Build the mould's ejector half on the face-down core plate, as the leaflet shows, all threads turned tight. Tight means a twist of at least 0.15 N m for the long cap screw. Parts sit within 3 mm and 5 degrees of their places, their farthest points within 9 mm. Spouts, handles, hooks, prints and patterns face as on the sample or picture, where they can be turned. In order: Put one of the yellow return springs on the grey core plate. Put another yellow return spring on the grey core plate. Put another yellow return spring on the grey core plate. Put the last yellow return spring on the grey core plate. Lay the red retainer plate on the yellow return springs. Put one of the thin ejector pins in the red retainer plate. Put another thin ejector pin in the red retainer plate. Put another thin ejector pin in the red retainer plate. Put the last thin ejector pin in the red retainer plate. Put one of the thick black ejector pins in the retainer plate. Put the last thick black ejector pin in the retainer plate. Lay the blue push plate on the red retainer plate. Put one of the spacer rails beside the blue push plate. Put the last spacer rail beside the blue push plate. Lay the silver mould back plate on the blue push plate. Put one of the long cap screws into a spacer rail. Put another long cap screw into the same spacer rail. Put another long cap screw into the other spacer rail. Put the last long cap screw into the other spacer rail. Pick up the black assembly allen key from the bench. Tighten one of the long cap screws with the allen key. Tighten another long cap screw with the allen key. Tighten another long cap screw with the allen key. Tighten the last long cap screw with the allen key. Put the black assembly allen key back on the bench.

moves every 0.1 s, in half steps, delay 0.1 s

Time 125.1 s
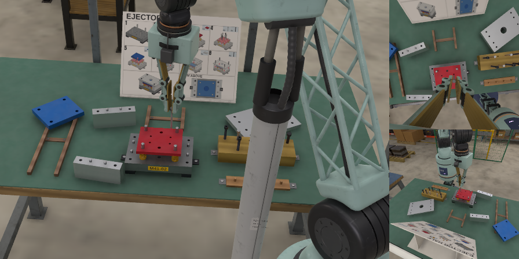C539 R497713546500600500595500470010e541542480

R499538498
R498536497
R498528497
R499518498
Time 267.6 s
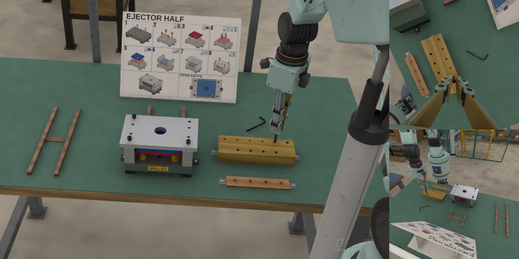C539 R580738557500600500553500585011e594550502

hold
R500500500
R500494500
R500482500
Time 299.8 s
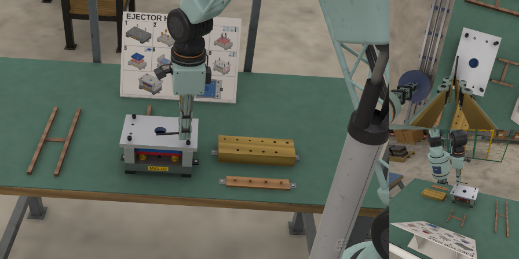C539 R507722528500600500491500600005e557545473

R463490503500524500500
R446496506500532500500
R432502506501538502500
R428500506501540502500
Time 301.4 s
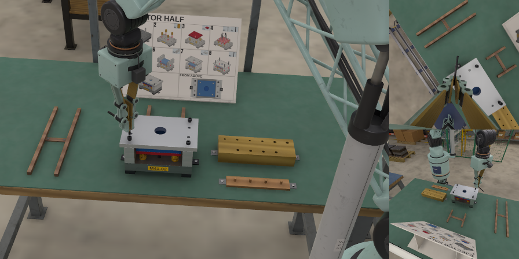C539 R465721531498600502569500572005e536557474

hold
hold
R500504500
R500508500
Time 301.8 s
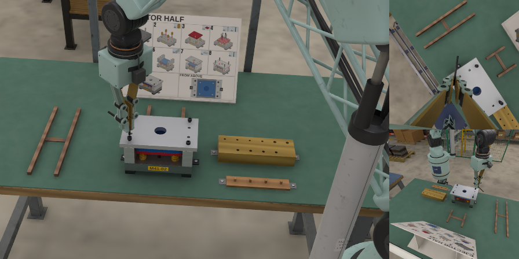C539 R466721531498600503570500572005e536558474

R500512500
R500512500
R500510500
R500508500
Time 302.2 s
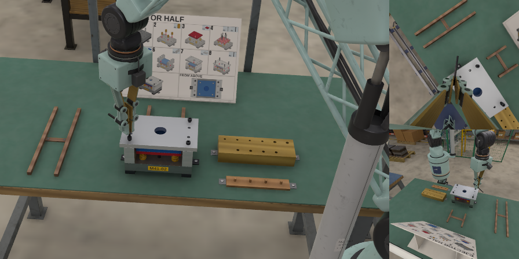C539 R465723531498600503570500572005e535559475

hold
hold
hold
R500500500500500500540
R500500500500500500540
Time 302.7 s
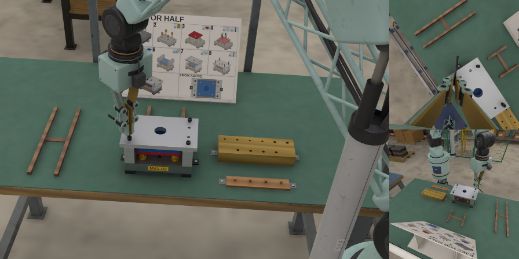C539 R465724531498600503570500572005e534559475

R500500500500500500540
R500500500500500500540
R500500500500500500540
R500500500500500500540
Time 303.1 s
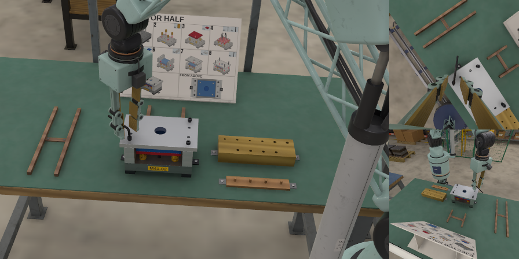C539 R465724531497600502570500572056e534559475

R500500500500500500540
hold
hold
hold
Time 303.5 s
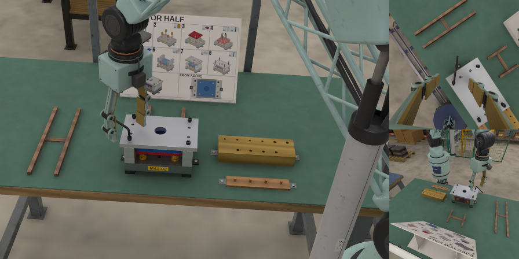C539 R465724531497600502570500572096e534559475

R499500503
R496498525496498498500
R494498550494496494500
R501500562495496496500
R512502553499496498500
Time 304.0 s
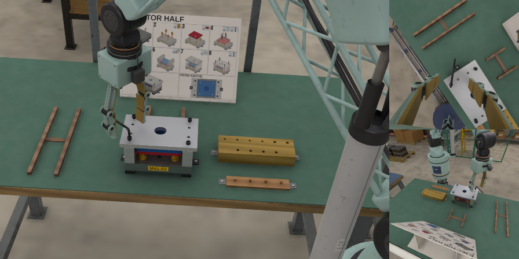C539 R465724538500600500568500573096e533563480

R519498542501494502500
R517500534501494502500
R522502531502494499500
R531500531502496499500
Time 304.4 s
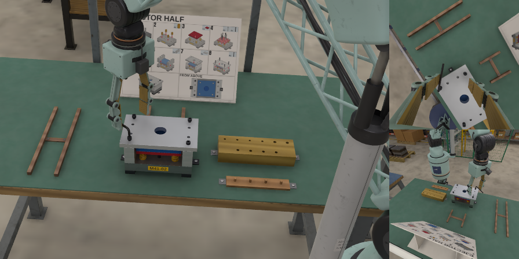C539 R468724546500600499565501576096e535564485

R545500523502496499500
R558500513500494500500
R567500488500494500500
R563500462500494500500
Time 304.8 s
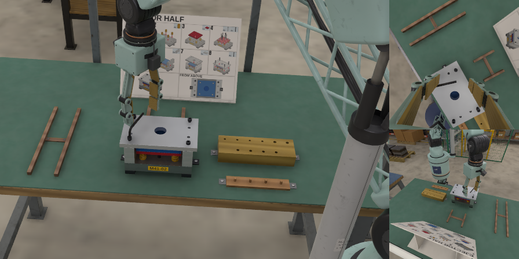C539 R478724550500600499562501578096e542561486

R543498434502496499500
R514500423501494497500
R475500424
R445500439498494497500
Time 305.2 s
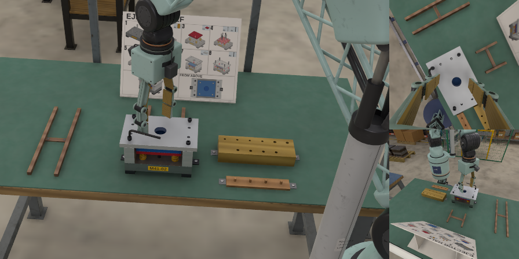C539 R485724537499600500559500580096e544555478

R421500471499494498500
R414502503497494499500
R428502539497496499500
R449502564498496501500
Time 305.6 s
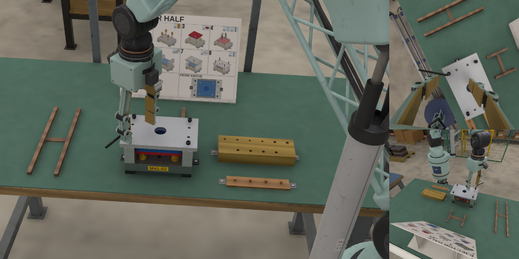C539 R470724533501600500556499583096e534560478

R484502581499494503500
R516500581500494504500
R550502564502494503500
R570500538502496503500
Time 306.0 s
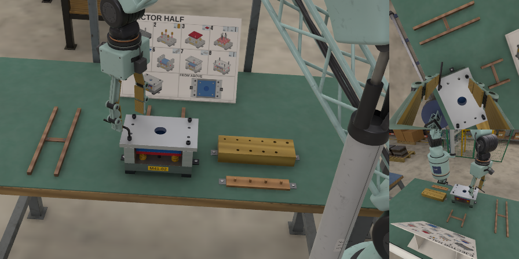C539 R468724548501600499553500585096e535566486

R578498500501496502500
R573498470503496501500
R550500437502494499500
R518498423501494497500
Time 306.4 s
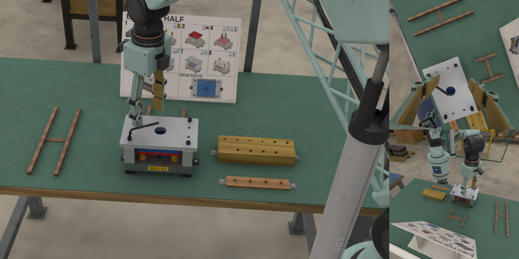C539 R482724547499600500550501586096e544558484

R480500424501494497500
R449500435500494496500
R426502464498494497500
R415502495497494499500
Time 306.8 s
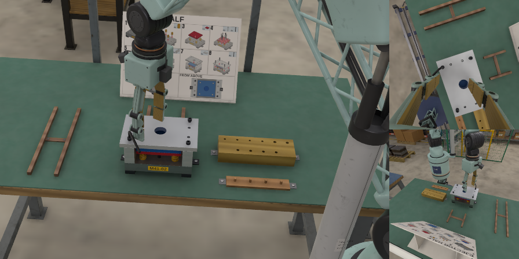C539 R477724533500600501547499588096e539557476

R426502535
R443502562498496501500
R478502579498494501500
R510502582499494503500
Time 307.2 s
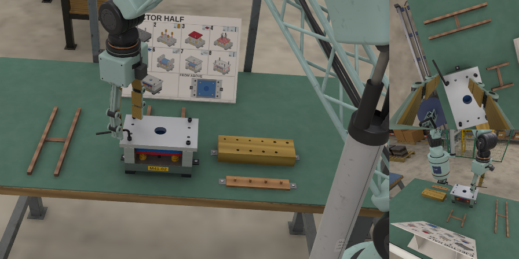C539 R464724540501600500543500590096e532565482

R547500567500496504500
R569500544502496503500
R579500506504494502500
R574500472503494501500
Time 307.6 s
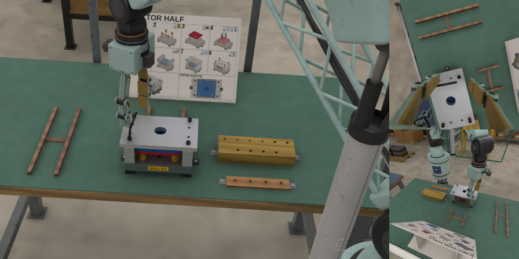C539 R473724552500600499540501592096e539564488

R551498439502494499500
R522498425
R485500421501496497500
R453500433498494497500
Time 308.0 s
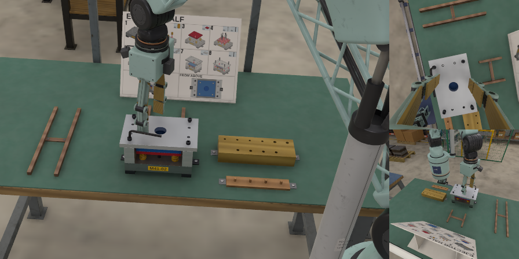C539 R482724540499600501537500593096e542556479

R427502461498494497500
R415502493496494498500
R424502529497494499500
R441502559498494501500
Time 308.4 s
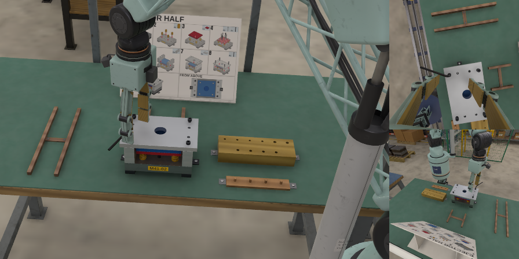C539 R467724534501600500533500594096e533562478

R473502578499496503500
R505502582500496504500
R542500570502494503500
R566500548502494503500
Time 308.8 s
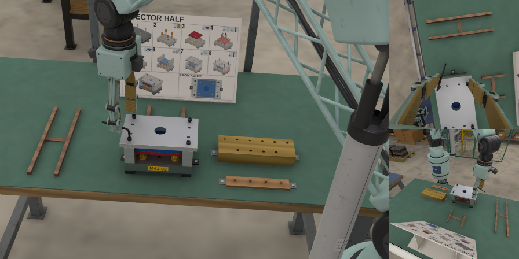C539 R464725549501600499529501596096e533568487

R577500509
R574500476503496501500
R553498443502494499500
R528498424501494497500
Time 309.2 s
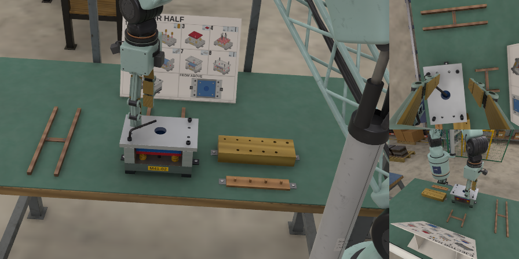C539 R478725549499600500526500597096e541561485

R490500421501494497500
R460502429499494498500
R438502455498494497500
R432500481496494498500
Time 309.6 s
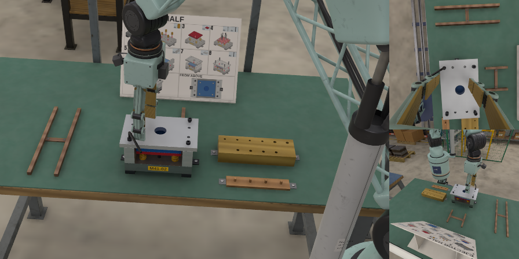C539 R475725534499600501522499598096e538558477

R435500503497494499500
R448502518498496501500
R462502526499496503500
R468500529499494503500
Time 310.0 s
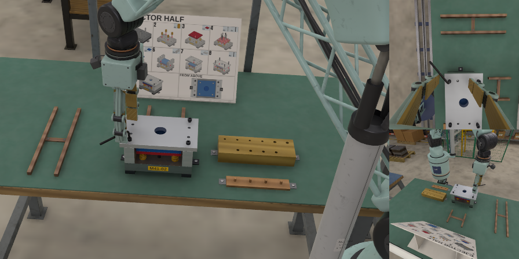C539 R463725535501600500518500598096e531564479

R478500526
R482500529502496503500
R490500527502496503500
R492500523
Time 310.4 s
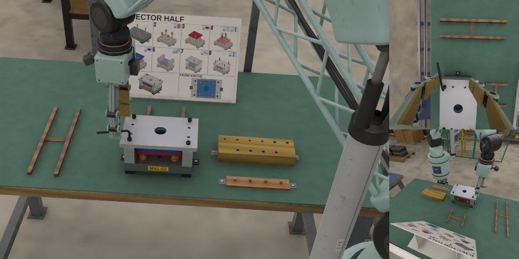C539 R459725539501600499513501599098e529567482

R494500517
R495500512504502502500
hold
hold
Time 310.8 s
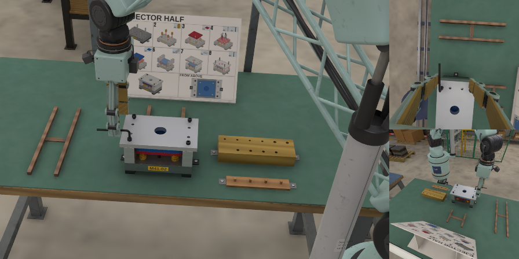C539 R459725541500600499511501599098e529567482

R506500494501498502460
R513500479501490502460
R525502458502480499460
R527502446502474499460
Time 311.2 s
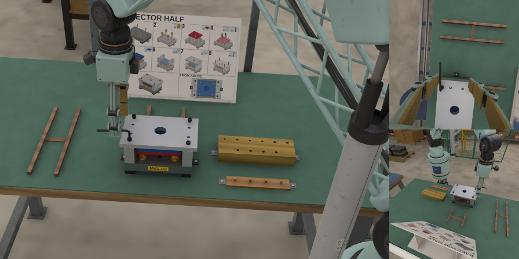C539 R460725538500600499506501600084e531564480

R522500450500478500460
R516500468500486500460
R506500487499494498460
R502502495497498499466
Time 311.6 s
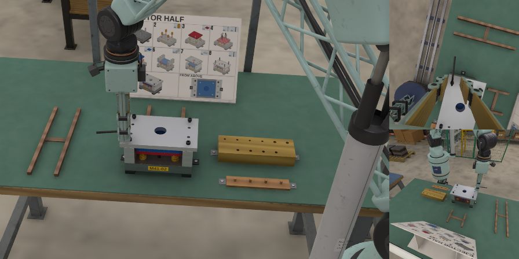C539 R464725530499600501491499600027e532560475

hold
hold
R500486500499502498500
R501474502
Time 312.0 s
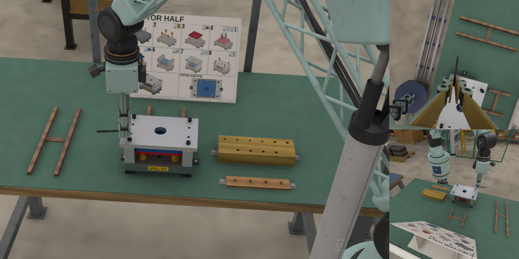C539 R464725529500600500491500600005e532560475

R501472511500498500500
R503480526501492502500
R502490552499488503500
R504494571499486503500
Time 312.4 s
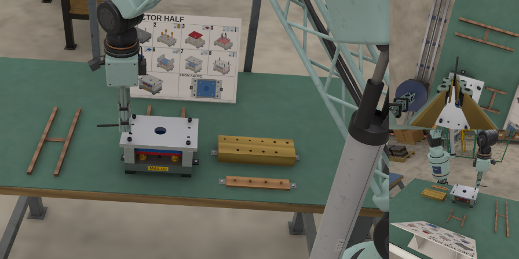C539 R465720533500600500488500599005e535560477

R502500581500484504500
R504500580500484504500
R503498567502488503500
R503500554502490503500
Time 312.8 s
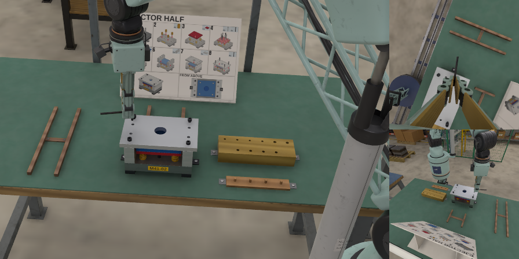C539 R465720549498600498477502597005e536565486

R500504532504492502500
R502508515
R500508504
hold
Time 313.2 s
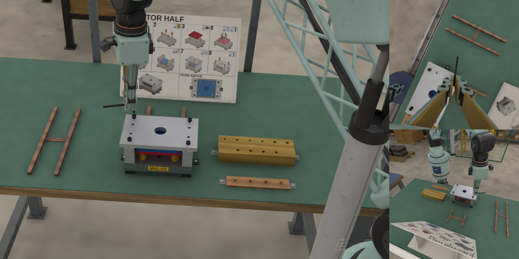C539 R466721555496600499473500596005e536567489

hold
hold
R500504500
R500508500
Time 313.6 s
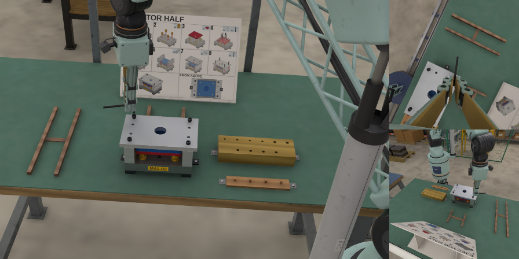C539 R466721555496600499473500596005e536567489

R500512500
R500512500
R500510500
R500508500
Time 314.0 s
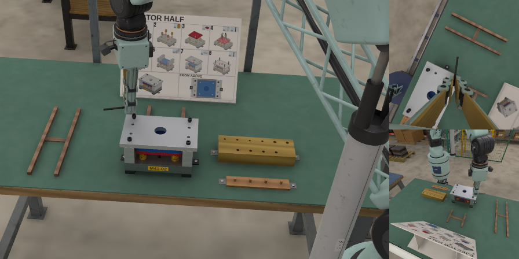C539 R466723555496600499473500596005e535568489

R500506500
hold
hold
R501500502500500500540
R501500502500500500540
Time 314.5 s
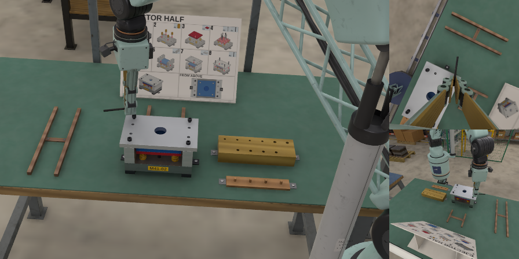C539 R466724555496600499473500596005e535568490

R500500500500500500540
R500500500500498500540
R500500500500498500540
R500500500500500500540
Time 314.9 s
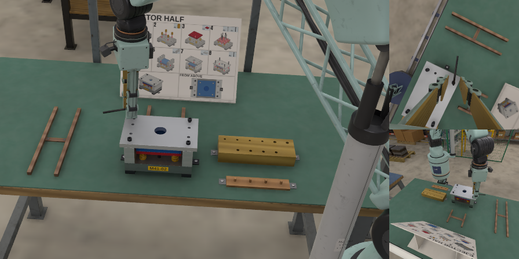C539 R466724555496600499473500596045e535568490

R500500500500500500540
R500500500500500500530
hold
hold
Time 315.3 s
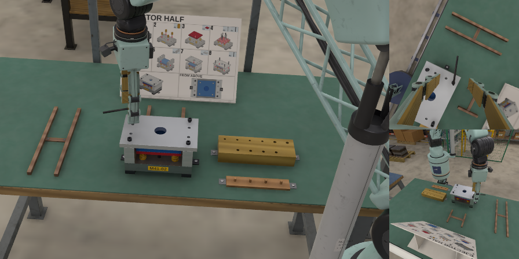C539 R466724555496600499473500596096e535568490

R496500500
R475498509501498497500
R454498519502496492500
R449498531502494492500
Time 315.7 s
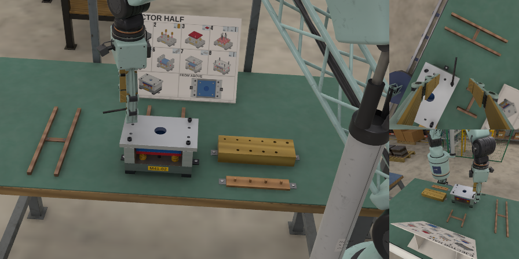C539 R461724557498600499471500596096e532571490

R459500537
R473500538501496502500
R479502535502494503500
R486500536501494502500
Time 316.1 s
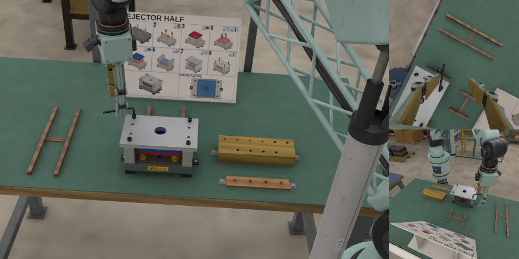C539 R455724564501600499468501595096e527578494

R491500542501494502500
R503502554501496502500
R520502555501496502500
R545500551501494502500
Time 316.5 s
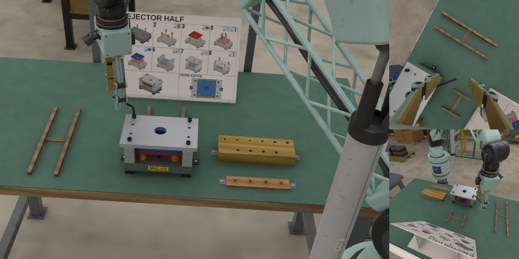C539 R455724574500600499465501594096e527583500

R565502534503494501500
R578498504503494501500
R574498472
R552498441502496499500
